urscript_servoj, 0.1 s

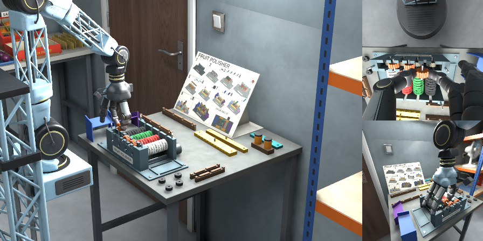R joints 5 -7 15 140 -2 48 -74, 404 49 146, -1 -6 -100, 8 100 -6, 25, tips 0 -26 176, 30 95 176, 0 22 178, -30 108 170. Torso joints 386. Base. Camera -761 -1801 1104, 57 72 -40, 78 -62 0
servoj([0.0927, -0.1148, 0.2606, 2.4379, -0.0361, 0.8331, -1.2997])
rq_move(213)
set_thumb([0.000, -0.026, 0.176])
set_index([0.030, 0.095, 0.176])
set_middle([0.000, 0.022, 0.178])
set_ring([-0.030, 0.108, 0.170])
set_torso([0.386])
set_base([0.000, 0.000, 0.0000])

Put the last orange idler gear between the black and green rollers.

servoj([0.0834, -0.0991, 0.2643, 2.4455, -0.0338, 0.8150, -1.3226])
rq_move(238)
set_thumb([0.000, -0.018, 0.174])
set_middle([0.000, 0.012, 0.174])
set_base([0.000, 0.000, 0.0003])
